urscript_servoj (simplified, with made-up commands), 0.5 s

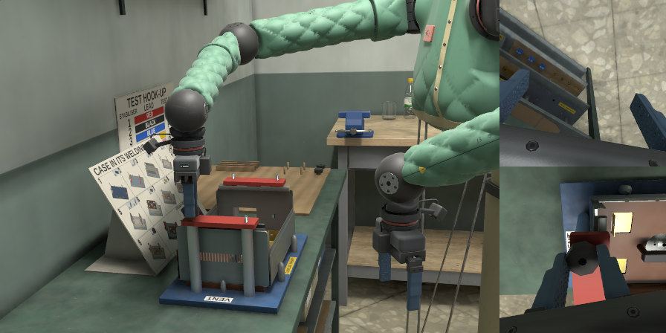R joints 83 6 -100 77 84 -77 -95, 805 197 206, 2 0 -100, -22 -98 -1, 31. L joints 84 83 -123 129 62 -62 54, 454 456 102, 0 0 -100, 0 100 0, 110. Torso joints 910. Base. Camera 871 1358 583, -16 -96 -24, -98 18 -4
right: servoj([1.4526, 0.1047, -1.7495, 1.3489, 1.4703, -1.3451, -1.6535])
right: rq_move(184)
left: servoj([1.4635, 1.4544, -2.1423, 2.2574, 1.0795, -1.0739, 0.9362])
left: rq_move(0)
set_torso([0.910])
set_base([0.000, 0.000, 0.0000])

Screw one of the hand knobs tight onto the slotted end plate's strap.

right: servoj([1.4390, 0.1010, -1.7271, 1.3395, 1.4590, -1.3835, -0.5688])
right: rq_move(254)
left: servoj([1.4648, 1.4555, -2.1414, 2.2597, 1.0800, -1.0764, 0.9367])
